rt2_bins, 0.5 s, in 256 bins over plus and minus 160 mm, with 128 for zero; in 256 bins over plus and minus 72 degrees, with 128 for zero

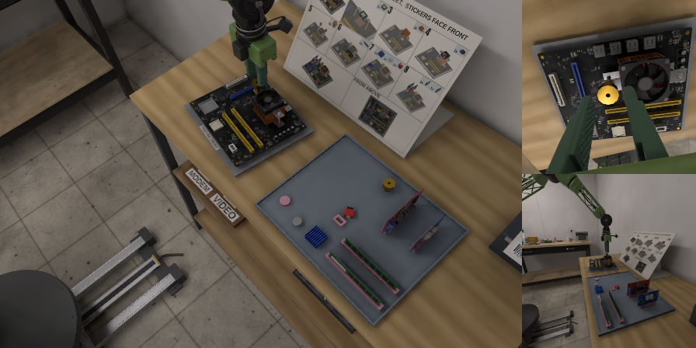R 1003 149 108, 0 0 -100, 34 -94 0, 33. Base. Camera 840 -574 850, 10 53 -84, 95 -30 -8

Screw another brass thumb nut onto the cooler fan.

0 130 124 131 129 126 128 166 128 128 128
